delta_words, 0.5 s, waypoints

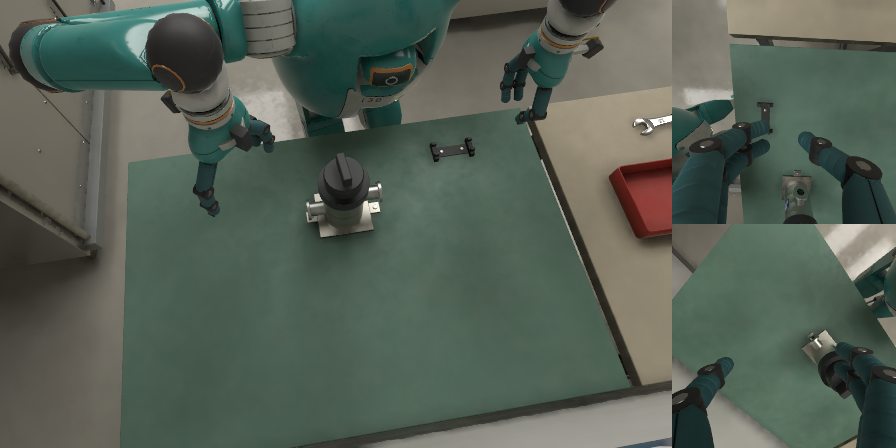R -149 561 319, 0 100 0, 50 0 87, 109, tips 0 -64 146, 12 63 147, -12 63 147. L 309 619 484, -1 100 0, 15 0 -99, 30, tips 0 24 145, 12 -23 146, -12 -23 147. Base. Camera 833, -1 92 39, 100 1 0

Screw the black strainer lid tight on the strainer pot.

done
